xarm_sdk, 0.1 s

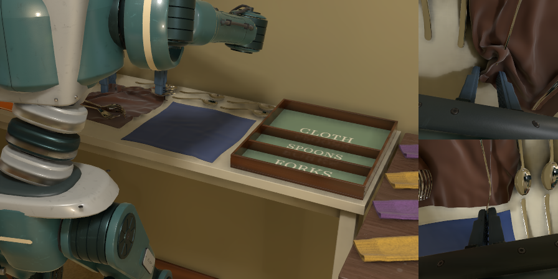R 518 -85 52, 2 7 -100, 97 -25 0, 4. L 584 84 15, 0 0 -100, -97 26 0, 28. Base. Camera -992 -493 719, 87 16 -46, 18 -98 1
right.set_servo_cartesian([518.0, -85.5, 52.1, -180.0, -4.4, 75.4])
right.set_gripper_position(29)
left.set_servo_cartesian([584.1, 83.6, 15.4, 179.9, 0.1, -105.0])
left.set_gripper_position(216)
base.move(0.0, 0.0, 0.0)

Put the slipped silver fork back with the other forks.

right.set_servo_cartesian([518.2, -85.2, 52.4, -180.0, -4.4, 75.3])
right.set_gripper_position(33)
left.set_servo_cartesian([584.1, 83.9, 15.5, 179.8, 0.0, -105.0])
left.set_gripper_position(193)
